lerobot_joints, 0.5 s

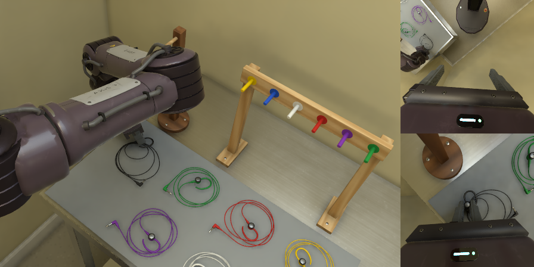R joints 79 58 -110 87 -71 -20 18, 451 -426 21, -1 -31 -95, -97 -21 8, 15. L joints 170 -1 -126 95 -33 76 -159, 372 -53 500, 0 0 -100, 0 100 0, 110. Torso joints 875. Camera -234 -396 911, 60 -17 -78, -15 -98 9
{"right_j1.pos": 79.3, "right_j2.pos": 58.2, "right_j3.pos": -109.7, "right_j4.pos": 87.4, "right_j5.pos": -70.6, "right_j6.pos": -20.3, "right_j7.pos": 18.3, "right_grip.pos": 14, "left_j1.pos": 170.0, "left_j2.pos": -0.6, "left_j3.pos": -126.4, "left_j4.pos": 95.4, "left_j5.pos": -33.4, "left_j6.pos": 75.8, "left_j7.pos": -159.3, "left_grip.pos": 100, "t1.pos": 875.4}

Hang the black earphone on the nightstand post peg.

{"right_j1.pos": 82.2, "right_j2.pos": 63.2, "right_j3.pos": -108.9, "right_j4.pos": 95.0, "right_j5.pos": -71.2, "right_j6.pos": -23.6, "right_j7.pos": 15.9, "right_grip.pos": 7, "left_j1.pos": 170.0, "left_j2.pos": -0.6, "left_j3.pos": -126.3, "left_j4.pos": 95.5, "left_j5.pos": -33.5, "left_j6.pos": 75.8, "left_j7.pos": -159.2, "left_grip.pos": 100, "t1.pos": 875.4}
